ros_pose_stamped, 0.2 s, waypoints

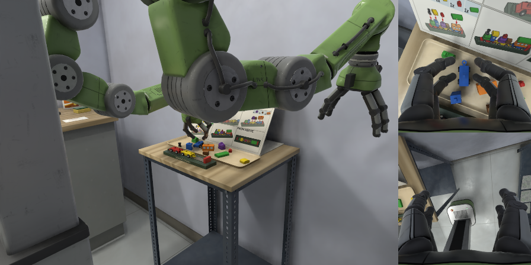R 592 -288 205, 14 9 -99, -19 -97 -12, 126, tips 18 -74 147, 18 74 147, -18 74 147, -18 -74 147. L 604 298 58, 49 17 -86, 33 -94 0, 34, tips 18 25 147, 18 -25 147, -18 -25 147, -18 25 146. Base. Camera -179 -492 389, 67 68 -28, 70 -71 -4
right_pose: {position: {x: 0.5919, y: -0.2883, z: 0.2047}, orientation: {x: -0.992, y: 0.100, z: -0.063, w: 0.052}}
right_gripper: {position: 0.1261}
right_thumb: {thumb_x: 0.0184, thumb_y: -0.0738, thumb_z: 0.1467}
right_index: {index_x: 0.0184, index_y: 0.0736, index_z: 0.1467}
right_middle: {middle_x: -0.0184, middle_y: 0.0736, middle_z: 0.1467}
right_ring: {ring_x: -0.0184, ring_y: -0.0736, ring_z: 0.1467}
left_pose: {position: {x: 0.6041, y: 0.2975, z: 0.0582}, orientation: {x: -0.950, y: -0.161, z: -0.263, w: 0.045}}
left_gripper: {position: 0.0343}
left_thumb: {thumb_x: 0.0184, thumb_y: 0.0251, thumb_z: 0.1466}
left_index: {index_x: 0.0184, index_y: -0.0252, index_z: 0.1467}
left_middle: {middle_x: -0.0184, middle_y: -0.0245, middle_z: 0.1467}
left_ring: {ring_x: -0.0184, ring_y: 0.0245, ring_z: 0.1463}
base: {forward: 0.0000, left: 0.0000, turn_left: 0.000}

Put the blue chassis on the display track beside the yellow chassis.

right_pose: {position: {x: 0.5919, y: -0.2885, z: 0.2047}, orientation: {x: -0.992, y: 0.100, z: -0.063, w: 0.052}}
left_pose: {position: {x: 0.6029, y: 0.2970, z: 0.0485}, orientation: {x: -0.950, y: -0.161, z: -0.263, w: 0.045}}
left_index: {index_x: 0.0184, index_y: -0.0253, index_z: 0.1466}
left_middle: {middle_x: -0.0184, middle_y: -0.0247, middle_z: 0.1459}
left_ring: {ring_x: -0.0184, ring_y: 0.0250, ring_z: 0.1465}
base: {forward: -0.0001, left: 0.0001, turn_left: 0.000}
